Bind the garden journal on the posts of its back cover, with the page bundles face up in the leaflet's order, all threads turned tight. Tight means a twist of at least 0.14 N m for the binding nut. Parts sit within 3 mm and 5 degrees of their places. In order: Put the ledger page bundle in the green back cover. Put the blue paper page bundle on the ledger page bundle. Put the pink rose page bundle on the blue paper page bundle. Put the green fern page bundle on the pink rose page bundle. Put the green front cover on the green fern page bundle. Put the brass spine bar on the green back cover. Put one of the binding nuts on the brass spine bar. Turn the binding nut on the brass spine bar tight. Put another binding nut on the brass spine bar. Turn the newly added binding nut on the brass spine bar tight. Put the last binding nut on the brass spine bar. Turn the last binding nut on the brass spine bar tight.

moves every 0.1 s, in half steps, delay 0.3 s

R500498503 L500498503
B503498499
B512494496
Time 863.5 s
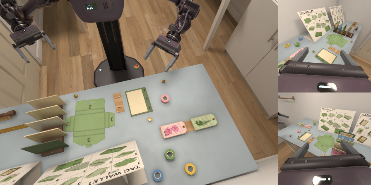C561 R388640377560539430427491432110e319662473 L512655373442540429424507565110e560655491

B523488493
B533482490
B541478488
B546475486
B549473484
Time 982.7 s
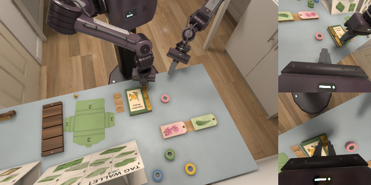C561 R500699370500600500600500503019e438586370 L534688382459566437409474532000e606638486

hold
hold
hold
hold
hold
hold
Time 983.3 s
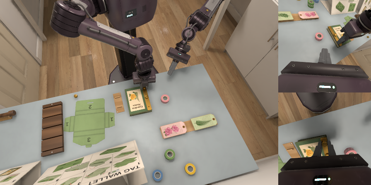C561 R500702370500600500600500509019e440588370 L534688382459566437409474532000e607638486

hold
hold
R497498497
R496498495
R497500497
R497502500
R498504501
R498508501
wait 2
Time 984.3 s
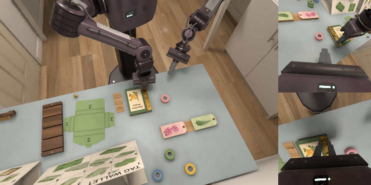C561 R500702369500600500600500509019e439588370 L534688382459566437409474532000e607638486

hold
R498502501
R498498501
R498496501
hold
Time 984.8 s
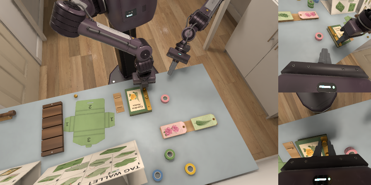C561 R500703369500600500600500509019e440588370 L533688382459566437409474532000e606638486

hold
hold
hold
hold
hold
hold
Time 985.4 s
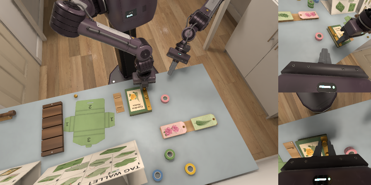C561 R500702369500600500600500509019e439588370 L534688382459566437409474532000e607638486

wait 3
R497498503
R497498505
R497500505
R497504503
R498506501
R498506501
hold
hold
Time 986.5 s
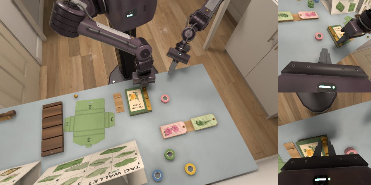C561 R500702370500600500600500509019e439588370 L534688382459566437409474532000e607638486

hold
R498500501
R498496501
R498494501
hold
hold
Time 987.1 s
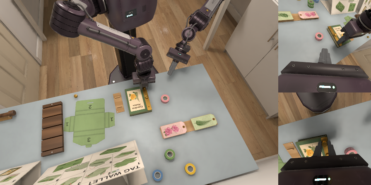C561 R500702370500600500600500509019e439588370 L534688382459566437409474532000e606638486

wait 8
R497500500
R496502498
hold
R498502501
R498504501
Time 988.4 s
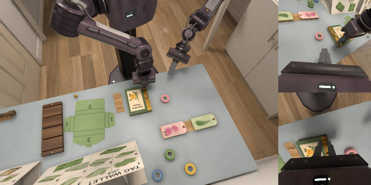C561 R500702370500600500600500509019e439588370 L534688382459566437409474532000e607638486

R498506501
hold
hold
hold
R498500501
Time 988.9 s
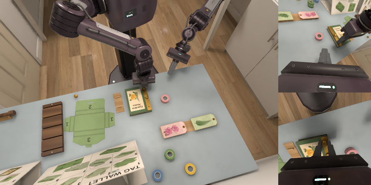C561 R500703369500600500600500509019e439588370 L533688382459566437409474532000e606638486

R498496501
hold
hold
hold
hold
hold
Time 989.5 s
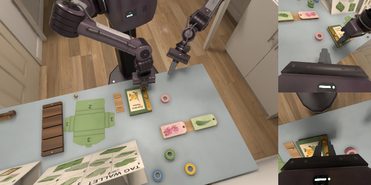C561 R500702369500600500600500509019e439588370 L534688382459566437409474532000e607638486

R498498501
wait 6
R500498500
R502498499
R503500500
R498504501
R498506501
R498506501
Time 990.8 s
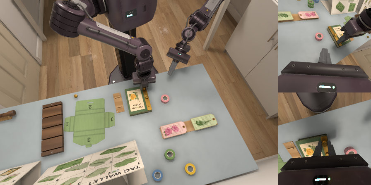C561 R500702369500600500600500509019e439588370 L534688382459566437409474532000e607638486

hold
hold
hold
hold
hold
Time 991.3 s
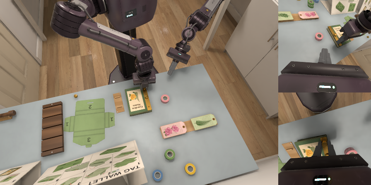C561 R500703369500600500600500509019e440589369 L534688382459566437409474532000e606638486

R498502501
R498506501500508500500
R498506501500546500500
R497506503500588500500
R497506503502606499500e480548480
R497506503502608499500
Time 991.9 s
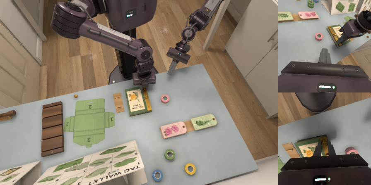C561 R500704369500600500600500494019e439590369 L534688382459566437409474532000e606638486

R497506503502608499500
R498506501500610500500
R498506501500610500500
R498506501500610500500
R498506501500610500500e498522494
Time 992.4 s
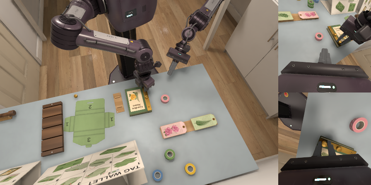C561 R500704369500600500556500417019e435598365 L533688382459566437409474532000e607638486

R498506501500608500500
R498506501500608500500e499516496
R498506501500610500500
R498506501500610500500e499520496
R500506500500610500500
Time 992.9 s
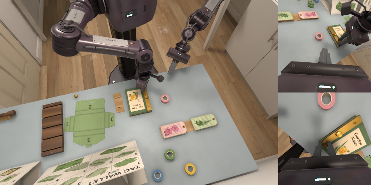C561 R500704370500600500447500415019e433604364 L534688382459566437409474532000e606638486

R500506500500608500500
R500508500500608500500e500512497
R499508498500610500500e503494500
R499508498500610500500e503494500
R497506500500610500500e502510499
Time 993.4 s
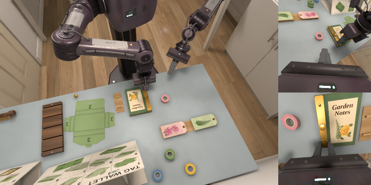C561 R500704370500600500400500502019e432608363 L533688382459566437409474532000e607638486

R497506500500610500500e506504500
R497506500500608500500e506498500
R497504500500608500500
R497504500500610500500e506500500
R497502500500610500500
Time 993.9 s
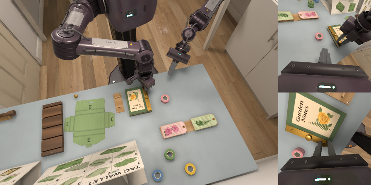C561 R501704370501600500443500582019e432608363 L534688382459566437409474532000e607639486

R497502500500608500500e502504499
R497500500500608500500e503494500
R496500501500610500500e503500500
R496498501500602500510
R496498501502562499508
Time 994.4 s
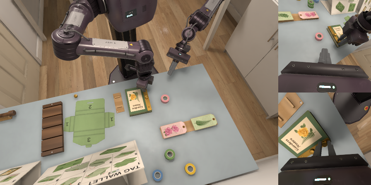C561 R501704369500600500551500586019e432607363 L534688382459566437409474532000e607638486

R498498501502520499500
hold
R498500501500492500500
R498500501500454500500e507488502
R498498501500412500500
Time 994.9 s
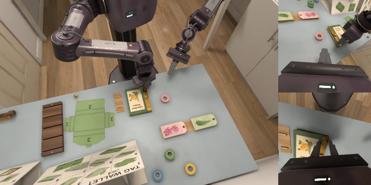C561 R500704369500600500586500551029e431609363 L533688382459566437409474532000e607638486

R498498501500394500500
R497498503500392500500e508482503
R500498503499392498500
R497498503499392498500e511476506
R498498501500392500500
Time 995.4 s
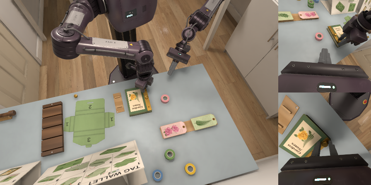C561 R500704369500600501536499593027e432606363 L534688382459566437409474532000e607638486

R498498501500394500500
R498500501499394498500e512478508
R498500501499392498500
R498498501500392500500
R498498501500392500500
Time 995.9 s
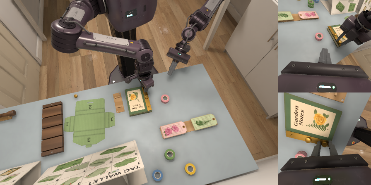C561 R500704369500600500430500571027e435599365 L534688382459566437409474532000e607638486

R498498501499392498500e507496502
R497500503499394498500
R497500503500394500500e502504499
R498498501500392500500
R498498501500392500500e502502499
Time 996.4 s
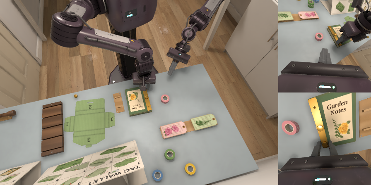C561 R500704369500600500401500486027e436595366 L534688382459566437409474532000e607638486

R498498501499392498500
R498500501499392498500e504498502
R498498501500392500500e504506499
R498498501500394500500
R497500500500394500500e502504499
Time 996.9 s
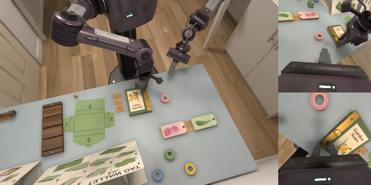C561 R500704369500600500473500404027e436594367 L534688382459566437409474532000e607639486

R498500501500392500500
R498498501500392500500e500506497
R498498501499392498500
R498500501500392500500
R498498501500392500500
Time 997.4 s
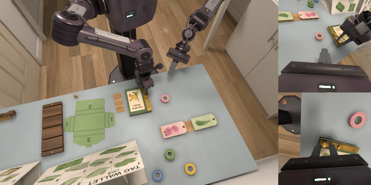C561 R500703369500600500569500427027e436595367 L534688382459566437409474532000e607639486

R498498501500400500500
R498498501500440500500
R498498501500480500500
hold
R497500500499500498473
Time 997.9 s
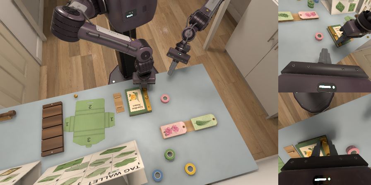C561 R500703369500600500600500507027e439591368 L534688382459566437409474532000e607639486

hold
hold
hold
hold
hold
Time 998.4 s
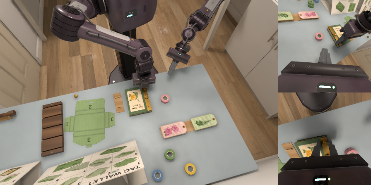C561 R500704369500600500600500509027e438591368 L534688382459566437409474532000e607639486

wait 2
R498498501500546500500
R498498501500592500500
R498498501500608500500
R498500501500608500500
R497500503502606499500
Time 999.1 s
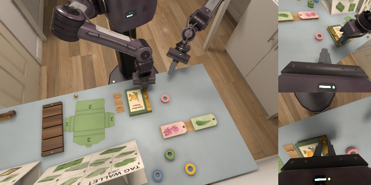C561 R500704369500600500599500484018e437593367 L534688382459566437409474532000e607639486

R497500503502608499500e495518494
R498500501500608500500
R498500501500608500500
R498500501500608500500
R498500501500606500500
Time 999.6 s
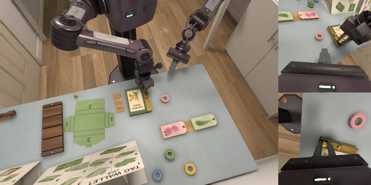C561 R500704369500600500546500411018e435598365 L533688382459566437409474532000e607638486

R498500501500606500500
R498500501500608500500e496518495
R498500501500608500500
R498500501500608500500
R498500501500608500500e499500498
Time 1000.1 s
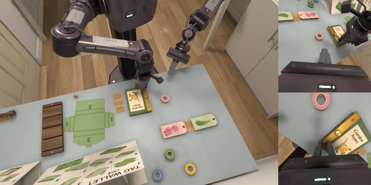C561 R500704369500600500438500421018e432606363 L534688382459566437409474532000e607639486

R498500501500608500500e503494500
R498500501500608500500e499502498
R498500501500608500500e503496500
R498500501500608500500
R498500501500608500500e502508499
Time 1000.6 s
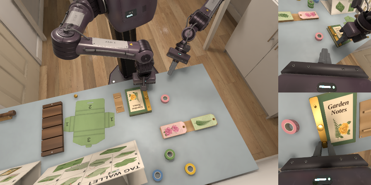C561 R500704369500600500400500503018e432607363 L534688382459566437409474532000e607638486

R498500501500606500500e503496500
R498500501500606500500
R497500503500608500500e503500500
R497500503500608500500e507492502
R497500503500608500500
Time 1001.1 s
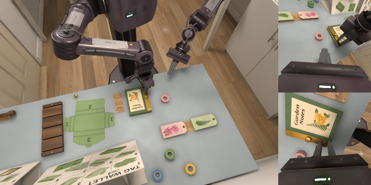C561 R500704369500600500462500592018e432608363 L534688382459566437409474532000e607638486

R497500503500608500500e500516497
R498500501500608500500e502502499
R498500501500600500510e503496500
R498500501500562500509
hold
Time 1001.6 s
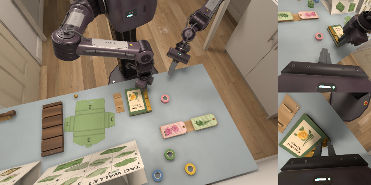C561 R500704369500600500561500580018e432608363 L534688382459566437409474532000e607638486

hold
R498498501499492498500
R498498501499454498500
R498498501500412500500e508480503
R498498501500396500500
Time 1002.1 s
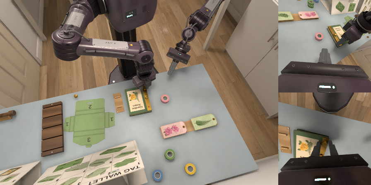C561 R500704369500600500585500552027e432608363 L534688382459566437409474532000e607639486

R498496501500392500500
R498496501500392500500e510480505
R498496501500392500500
R498498501500392500500e511478506
R498498501500392500500
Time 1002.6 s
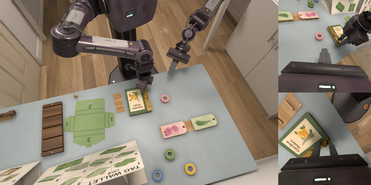C561 R500704369500600500526500597027e433604364 L534688382459566437409474532000e607638486

R498498501500392500500
R498498501500394500500e512476508
R498498501499394498500
R498500501499392498500e504494502
R498500501500392500500
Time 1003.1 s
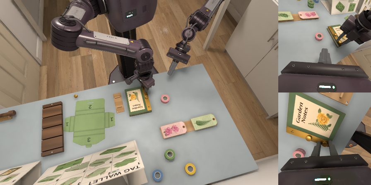C561 R500703369500600500429500571027e435598365 L534688382459566437409474532000e607639486

R498498501500394500500e504502499
R498498501500394500500
R498500501500392500500e504498502
R498498501499392498500e499506498
R497498503499392498500
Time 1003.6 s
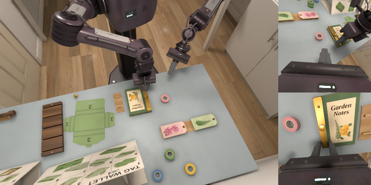C561 R500703369500600500406500466027e437594367 L534688382459566437409474532000e607638486

R497498503500392500500e502504499
R498498501500392500500
R500500500500392500500e500506497
R498500501500392500500
R497500500500394500500e502502499
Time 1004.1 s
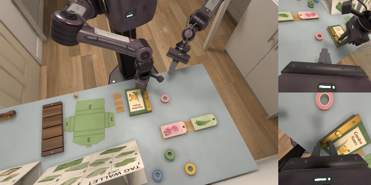C561 R500703370500600500482500402027e436594367 L534688382459566437409474532000e607639486

R498498501500394500500e502504499
R498498501500392500500
R498498501500392500500
R498498501500392500500
R498500501500400500500
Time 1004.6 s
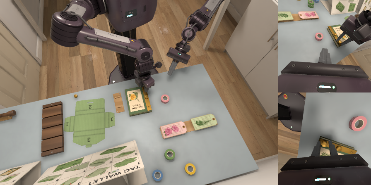C561 R500703369500600500576500435027e437594367 L534688382459566437409474532000e607639486

R498500501499438498500
hold
R498498501500498500500
R498498501500500500473
R498498501
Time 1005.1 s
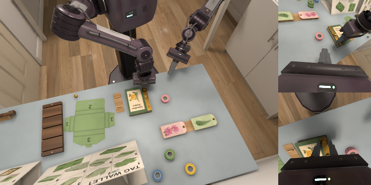C561 R500703369500600500600500509027e439590369 L534688382459566437409474532000e607639486

hold
hold
hold
hold
hold
hold
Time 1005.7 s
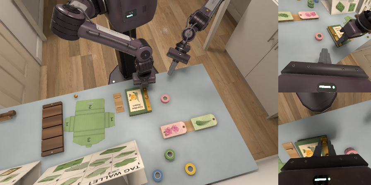C561 R500703369500600500600500509019e439590369 L534688382459566437409474532000e607639486

R498498501500544500500 L488490489509494516500
R498498501500588500500e495518491 L476482476520488535500
R497500500500602500500 L471486467531484550500
R497500500502602499500 L471494461540482561500
R497500500500602500500 L471500461547482563500
R498500501500602500500 L473502466550482560500
R498500501500602500500e493518492 L470502468554484556500
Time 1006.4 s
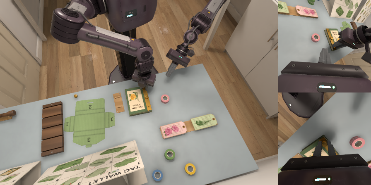C561 R500703369500600500586500449019e436595367 L529686376445563444419443515000e605642478

R498500501500602500500 L465500469557486553500
R498500501500602500500 L457504469560488551500
R498500501500602500500 L450508467563492548500
R498500501500602500500e495520494 L444512464564494543500
R498500501500602500500 L442518463558496537500
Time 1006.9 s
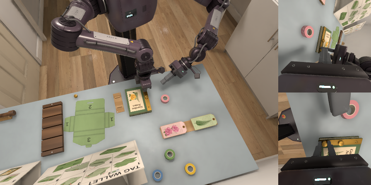C561 R500703369500600500504500400019e434601364 L520687366421549464463414465000e597650462

R498500501500602500500 L449522472537498521500
R498500501500602500500e496518495 L460526482514500507500
R498500504500602500500 L470526489
R500500503500602500500e502504499 L475524495500500500500
R500500503500602500500e503496500 L484514500
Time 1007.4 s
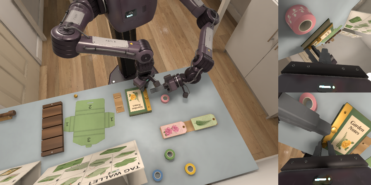C561 R500703369500600500419500441019e432606363 L506692356408534481490433426000e583655444

R500500503500602500500
R500500503500602500500e502504499
R500500503500602500500e506494500
R500500503500602500500 L500500503
R500500503500602500500e506502500
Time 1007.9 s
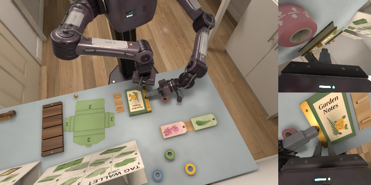C561 R500703369500600500403500526019e432608363 L502696355408534481491434426000e580657443

R500500503500602500500e503496500
R500500503500602500500
R500500503500602500500e502502499
R500500503500602500500e503494500
R500500503500602500500e499502498
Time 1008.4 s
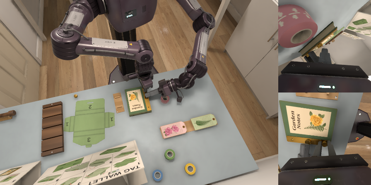C561 R500703369500600500469500595019e432607363 L502696355408534481491434426000e580657443

R500500503500594500510
R500500503500558500508
hold
hold
R498498501500492500500
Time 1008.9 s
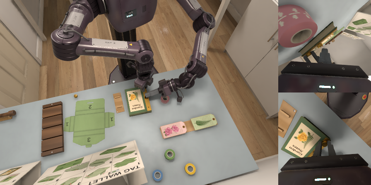C561 R500703369500600500564500577019e432609363 L502696355408534481491434426000e580657443

R498498501500456500500 L500502503
R500498503500418500500e508482503 L500508503
R500496503500402500500 L500510503
R500496503500398500500 L500508503
R500498503500398500500e508482503 L500508503
